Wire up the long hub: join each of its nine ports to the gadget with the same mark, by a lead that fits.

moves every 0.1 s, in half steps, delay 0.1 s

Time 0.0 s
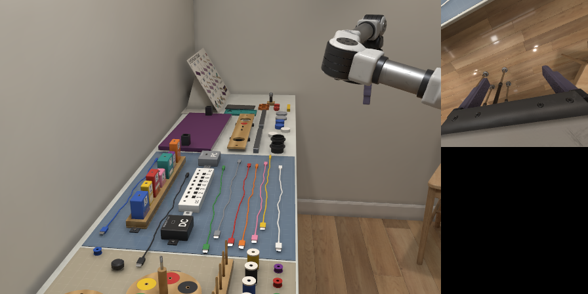C520 R618593614500600500529500596110e576546535

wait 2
R506502500500498497500
R514504499499494492500e498498496
R524504500502488486500e497500495
R531504501501482480500e494502489
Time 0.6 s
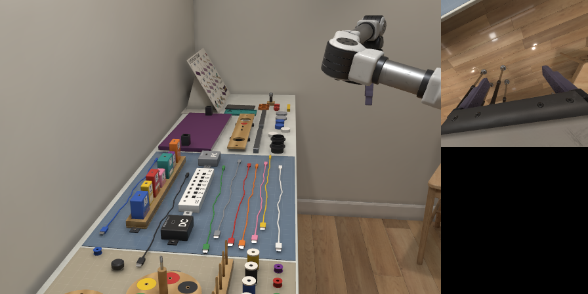C520 R620594614504600500526499597110e576546535

R541504499500476473500e494504489
R548502499499472467500e492506488
R558498500496466462500e490504484
R564490503493460457500e490504484
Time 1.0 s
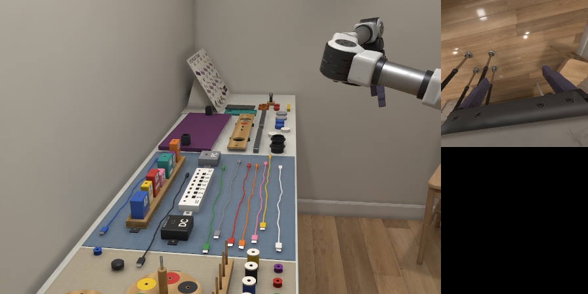C520 R629594614524597503507495600110e574547533

R567482505490454451500e489506480
R570472508485446444500e489508480
R568462514479440439500e487508475
R561448521473436434500e487508475
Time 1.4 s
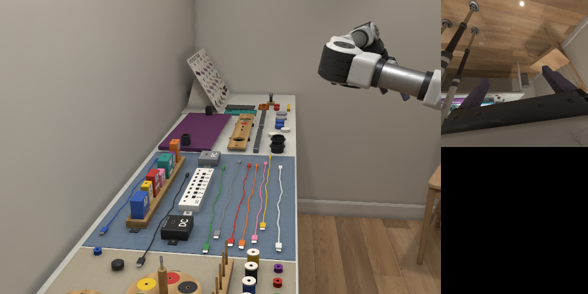C520 R644590616556582510471509595110e572548530

R552438529464432429500e485512471
R535430539458428424500e487512473
R516424551449424419500e487510470
R491422559442422415500e486510467
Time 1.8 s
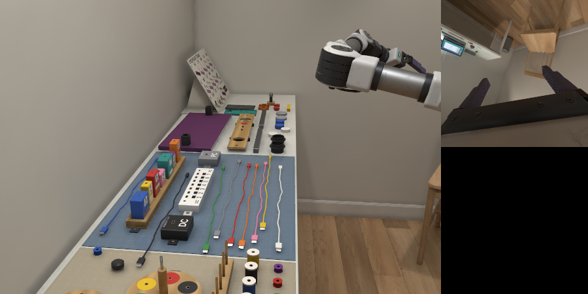C520 R653576623582549529445555563110e570549524

R466428566436422410500e486514467
R437440572432422404500e486514464
R409460574428420400500
R386486568423422396500
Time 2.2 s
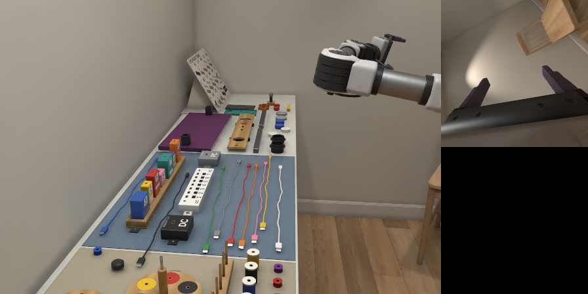C520 R641562639573511567493599491110e567551515

R367514559423422391500
R351546543424420389500
R347576521424418389500
R351602495426416390500
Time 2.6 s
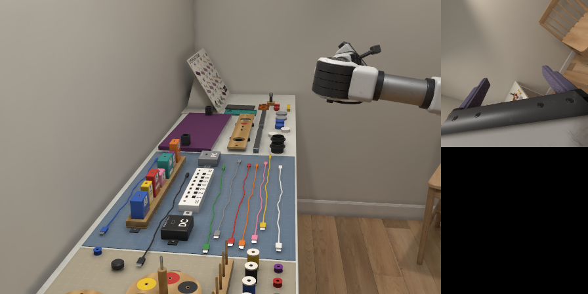C520 R615568648538510592569563465110e565553510

R360622466429416390500e493508459
R369638437432412393500e493510454
R385638410437410395500e495508454
R402626391443410400500e496506446
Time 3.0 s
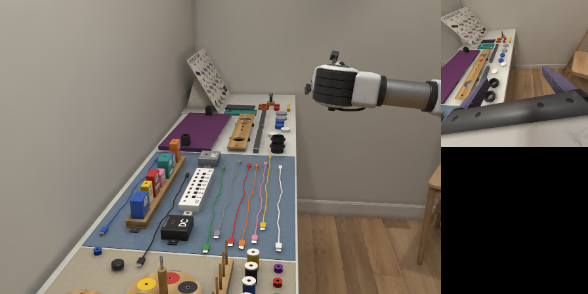C520 R586594638499544590597479511110e563556501

R415606381452412406500e499506443
R426584380464414413500e500508433
R434562384475416420500e504506429
R437542392481418425500e506506429
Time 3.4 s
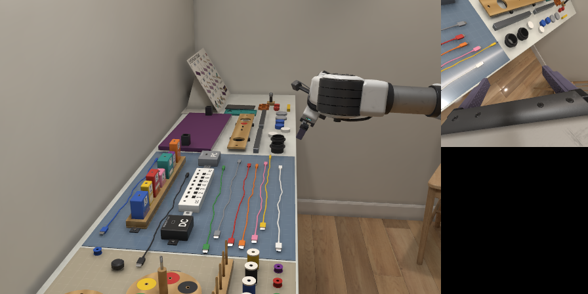C520 R568615613490574566538441571110e563558488

R438528401488420431500e510508424
R440514411494424437500e513506427
R446508419500428442500e516508429
R451502425502432449500e518508434
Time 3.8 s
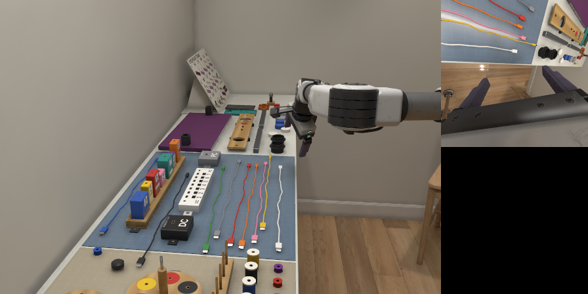C520 R556621592495582557463446575110e565560472

R456500432501438453500e519504442
R462498440503446457500e519502448
R467498447505452464500e518504455
R473496455503460469500e517504459
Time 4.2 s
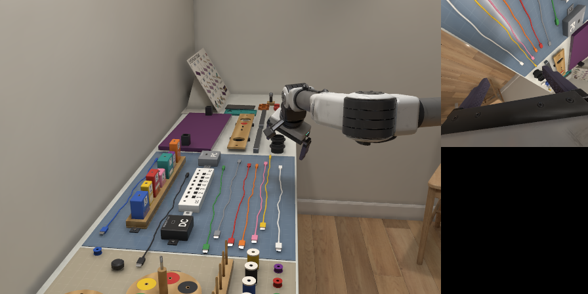C520 R547621578498582557419465547110e569561459

R479498463502468473500
R484498470503474479500
R488498477502480486500
R493498486502488491500
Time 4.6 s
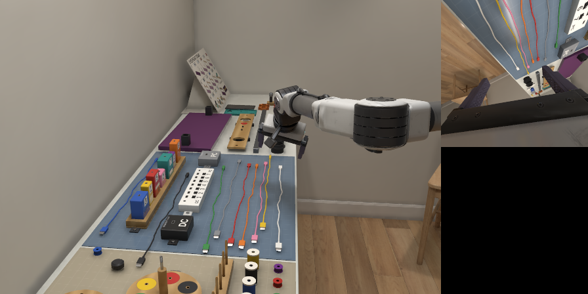C520 R543620570499581559405480526110e573562452

hold
hold
hold
R500500500 B503498501
B509494503
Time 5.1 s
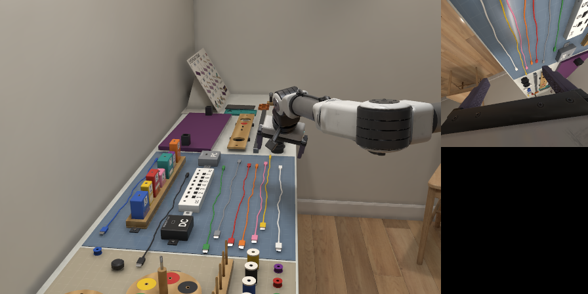C520 R542620569499580559404483523110e573563450

B519488505
B528482508
B537477511
B544473513
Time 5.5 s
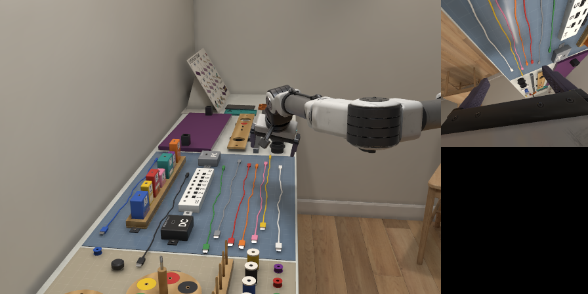C520 R534620574498580559404482521110e565563457

B550469514
B554466515
B557465516
B558464517
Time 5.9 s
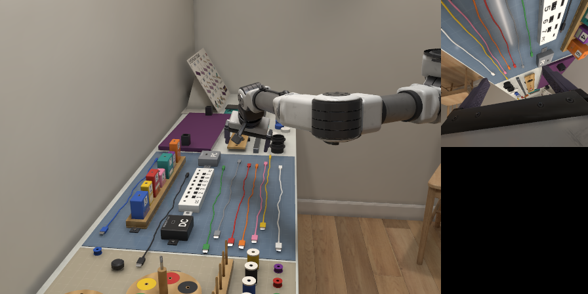C520 R515620584496580559403482517110e553563467

B557465517
B554466516
B550469515
B545472513
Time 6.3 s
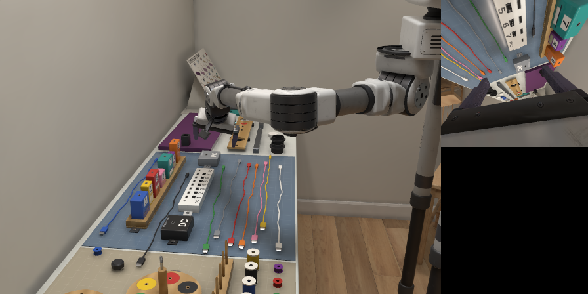C520 R491620596493581559402482513110e535563480

B538476511
B530481509
B521487506
B512493503
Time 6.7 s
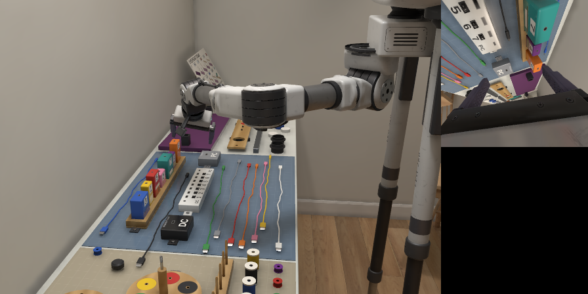C520 R474620603491581559402483509110e522563489

hold
hold
hold
hold
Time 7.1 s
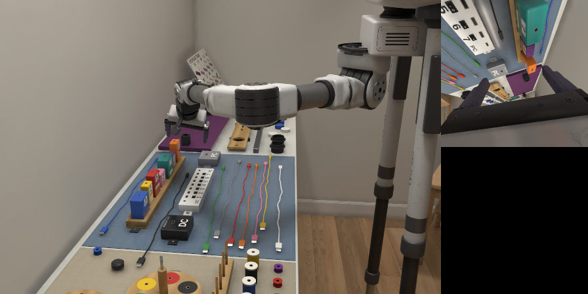C520 R471620604491581559402482509110e519563491

hold
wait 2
R500500500500500500460
R500500500500500500460
R500500500500500500460
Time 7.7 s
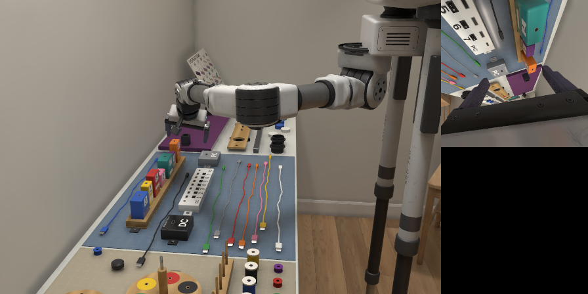C520 R471620604491581559402482509110e519563491

hold
R500500500500500500460
R500500500500500500460
R500500500500500500460
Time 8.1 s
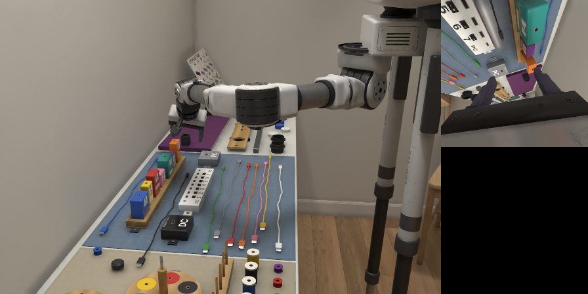C520 R471620604491581559402482509071e519563491

R500500500500500500469
hold
hold
R500508500
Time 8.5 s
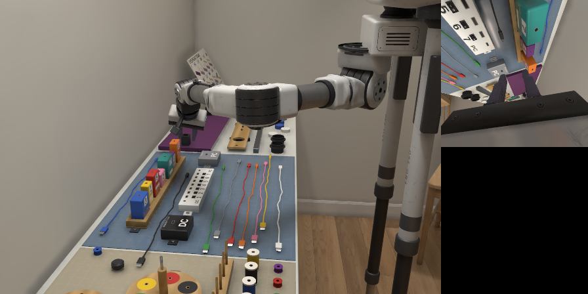C520 R471620604491581559402482509034e519563491

R498526496
R497542495
R495550493
R495552493e500522500
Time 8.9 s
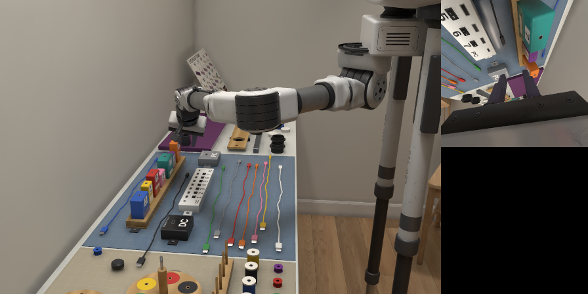C520 R471626603491580559402482509034e519566491

R495554493
R498552493500498500500
R497548495
R497538495
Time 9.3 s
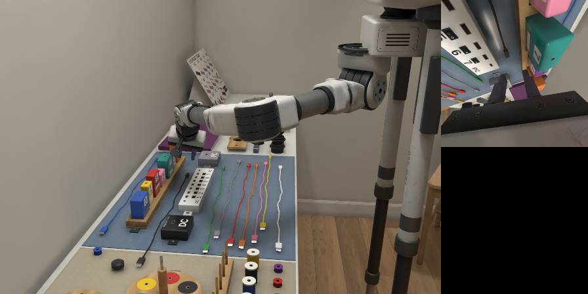C520 R470637602490580559402483508034e519572491

hold
hold
hold
R500500500
R500502500500500500484
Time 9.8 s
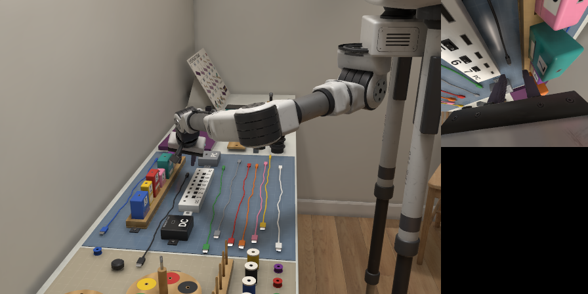C520 R470641602490580559402482508034e520574491

R500514500
R500528500
R500534500498500499500e496510507
R500534500
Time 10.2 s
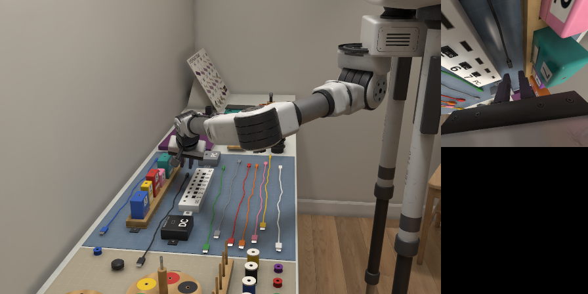C520 R470645601490581559402483508018e520576491

R500530500
R500524500
R500520500
R500518500
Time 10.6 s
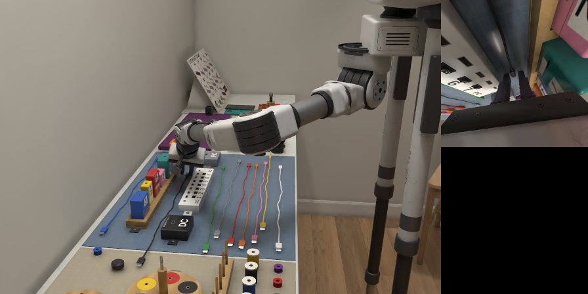C520 R470651602491581558402483508018e519579492

R500512500
hold
hold
R500508500499500502483
hold
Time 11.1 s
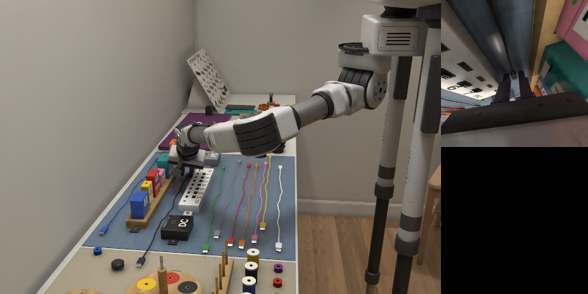C520 R470652602491581558402483508017e519580493

hold
hold
hold
hold
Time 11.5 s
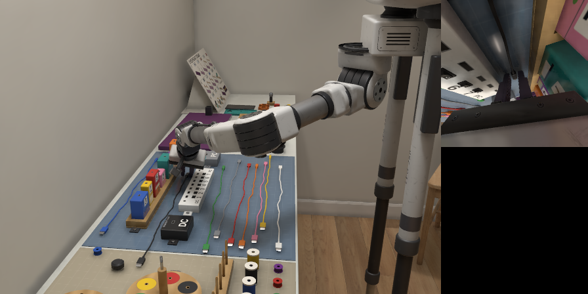C520 R470652602491581558402483508010e519580493

hold
hold
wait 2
R497488497495504506500
R498466493487510512500e490454505
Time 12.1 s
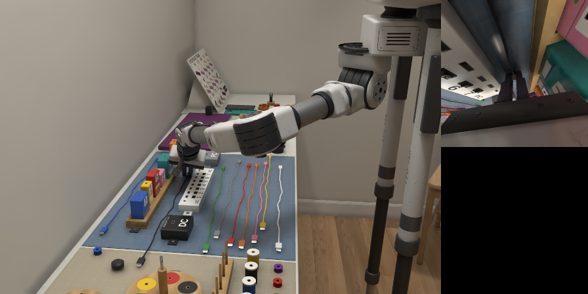C520 R470652601490581558402482508009e519580493

R502438489480518520500e490422502
R504422483476522524500
R501424472474526527500
R496430459471528530500e510418495
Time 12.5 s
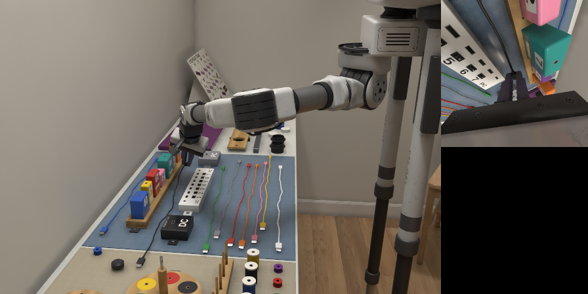C520 R470639598484587547408470525009e518567493

R492440448471530530500e519420487
R490448444471530530500e523422488
R490454441471528530500
R487456439470528532500
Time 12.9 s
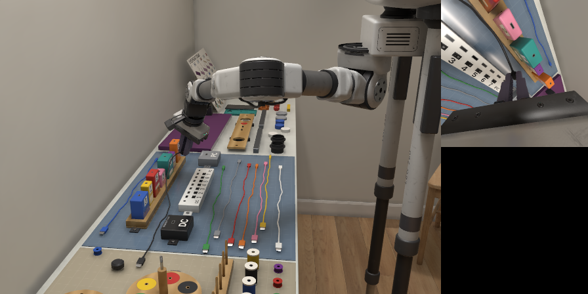C520 R469626587472591532425459551009e521550491

R484458439470530532500
R482460439470530532500e533478471
R477468438472528532500e533500465
R472474438472528532500e531514461
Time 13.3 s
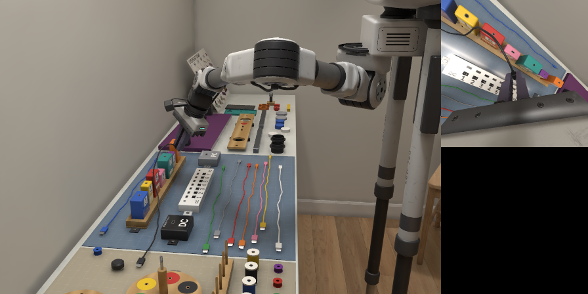C520 R466617574457588520449458575009e528540486

R464482437470528532500
R459488438470528532500
R456492438471528533500
R456494438472528532500e531510471
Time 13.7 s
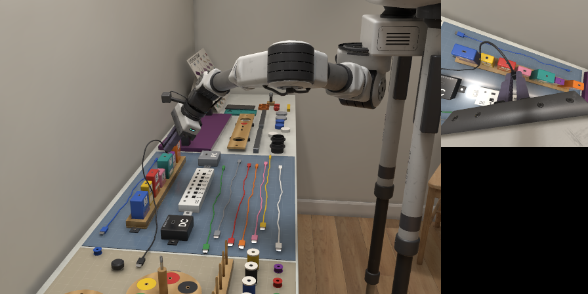C520 R458614561440579512475468591009e535540480

R457496439471528530500e530528465
R458502442471528530500e529532467
R464514453472526532500e522530474
R475526468475524529500
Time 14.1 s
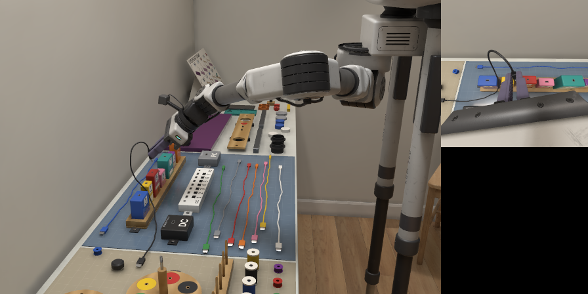C520 R449613548426566510501486599009e541544473

R486536483480520523500
R494540495487514515500
R498526499493508508500
R500510500497502503500
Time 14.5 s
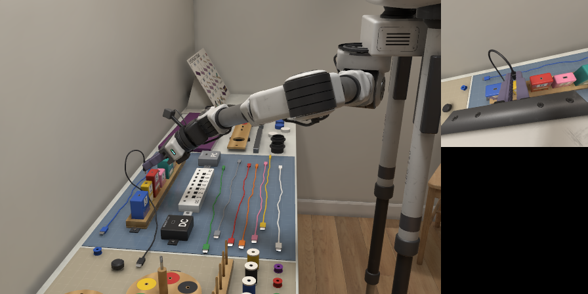C520 R446621545419557513515500599009e543553470

hold
hold
R500512500503500500500
R503522500503502500500
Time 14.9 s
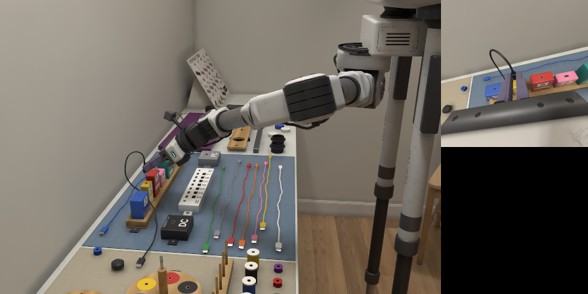C520 R446622545418556512515501599009e543555469

R501526498503502500500
R501522498503500500500e501520498
R500520500e497514500
R500518500
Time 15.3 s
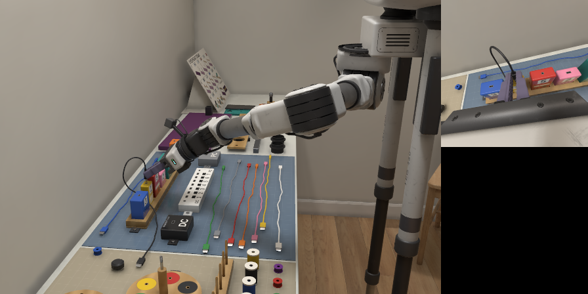C520 R447627544418556514516498599009e544560469

R500520500
R500526500500502497500
R500530500
R499532502
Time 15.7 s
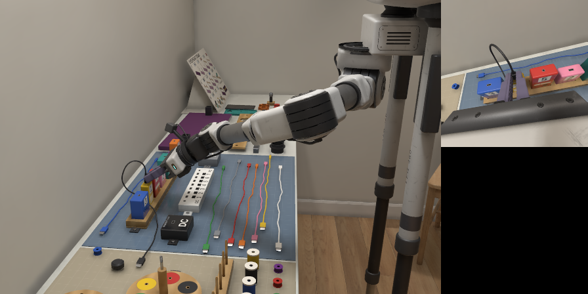C520 R446630544418555515517498599009e544563468

R499532502
R500530500
R500518500
R500508500501500493500
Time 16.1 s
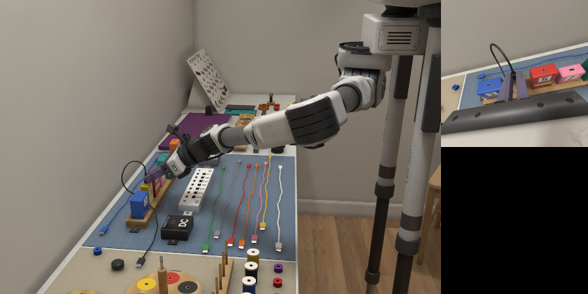C520 R446630544417554515517499599009e544566468

R502506501
hold
R502504501
hold
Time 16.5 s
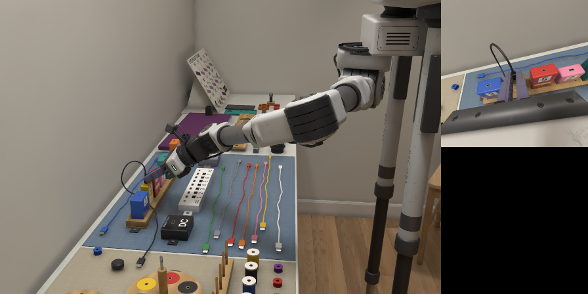C520 R446630544418555515517498599009e544564468

R502504501500500497510
R502504501500500497506e495490503
Re496492505
hold
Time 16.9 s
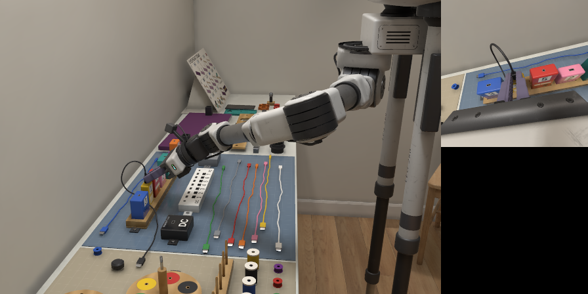C520 R446630544418555515517498599009e544564468

hold
hold
hold
R500502500
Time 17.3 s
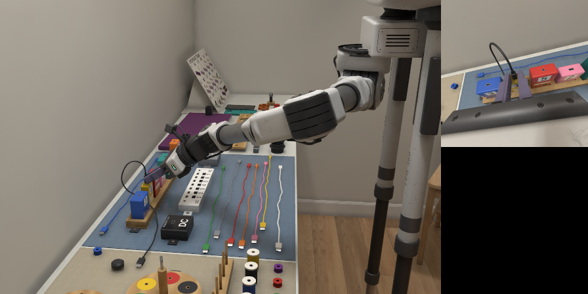C520 R446630545418556515517498599015e544563468

hold
hold
hold
R514490496
R531478492
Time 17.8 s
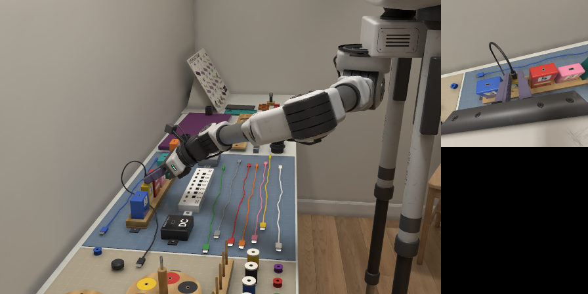C520 R446630545419556515517498599015e544563468

R540468484493504496500e526444488
R539464476487510491500e525408498
R533464465476516485500e524378513
R524470460472518481500e524382521
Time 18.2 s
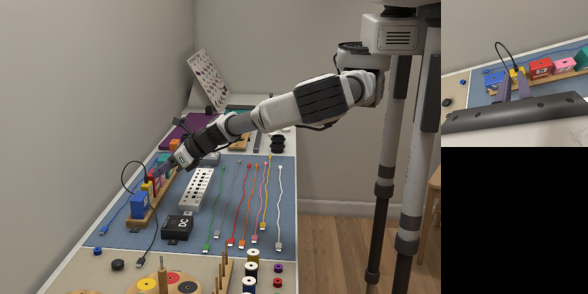C520 R454624541421559515520502598015e549552467

R512478474482514487500e520446507
R504492490494506495500e517518486
Re514558475
Re514566475
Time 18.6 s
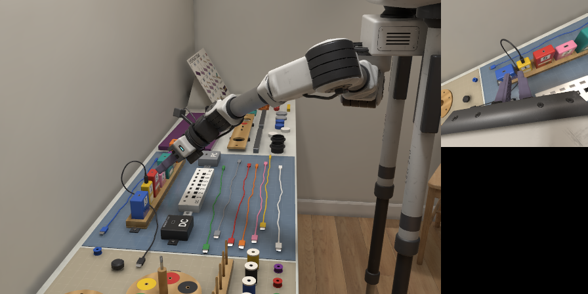C520 R457620536428568514530513595015e554544466

Re511574478
Re511576481
Re514578483
Re512582486
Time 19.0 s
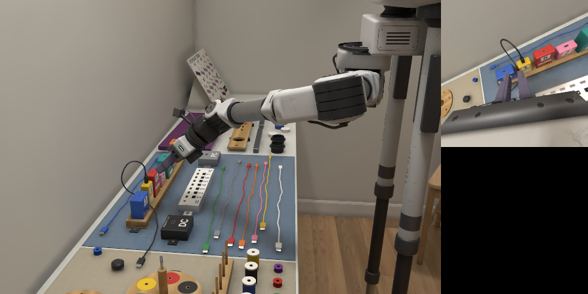C520 R457620536428568513530513595015e556555462

R500500497497502497503e509566492
R503496476484512488500
R505500454470522479505e500442503
R500498445464526477500
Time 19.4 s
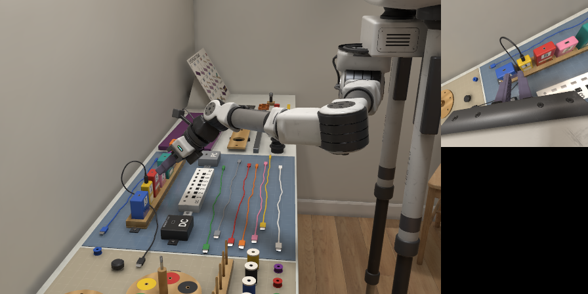C520 R458620534431572513534516593015e558564461

R499510443464526474508
R493514444463526476500
R492516442463526476503
R493518441464526474500
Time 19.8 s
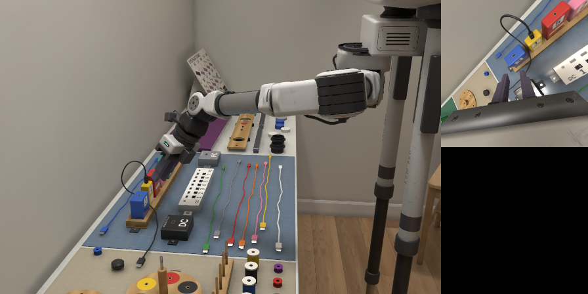C520 R457622520449586502557532575026e554547465

R493518441464526474503
R493516441463526476500e464470529
R492516440461526474503e462472531
R490514441463526476500e461482530
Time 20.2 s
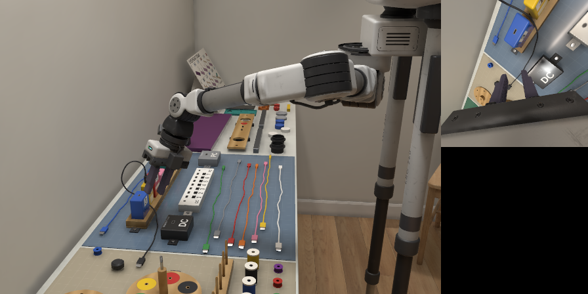C520 R456625509463592489574536556029e549543469

R490514441463526476503e462490528
R492514440463526476500e464490529
R490514441463526476503e464502527
R489514443463526476500e467524516
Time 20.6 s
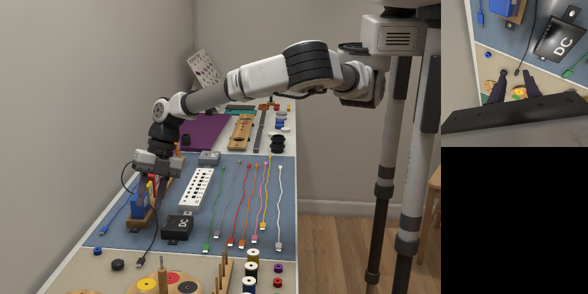C520 R454628495478592466591532527038e539540476

R491520447463526476500e467528516
R492526451463526476500
R493530457463526476500
R495536466466524478500
